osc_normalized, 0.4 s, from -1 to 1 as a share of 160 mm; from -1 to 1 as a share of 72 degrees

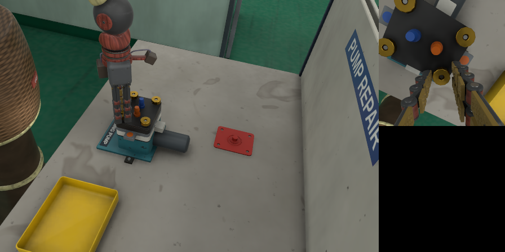R 479 -217 152, 0 0 -100, 18 -98 0, 32. Camera 525 -852 737, 16 69 -71, 99 -13 10

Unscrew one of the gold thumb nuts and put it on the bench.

[0.000, 0.002, 0.000, 0.001, 0.001, -0.258, 0.70]
